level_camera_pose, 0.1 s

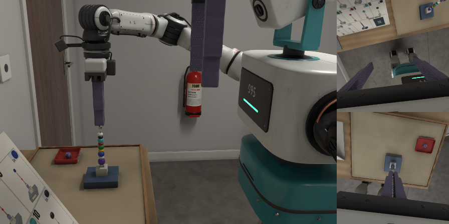R -176 264 770, -1 100 0, -12 0 99, 4. L 58 83 505, 0 100 0, -5 0 100, 128. Base. Camera 453, 1 29 96, 100 -2 0
R456566443499600500488500599004 L515521376500600500495500600128 B500500500

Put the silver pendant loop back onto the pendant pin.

R456567443499600500488500599000
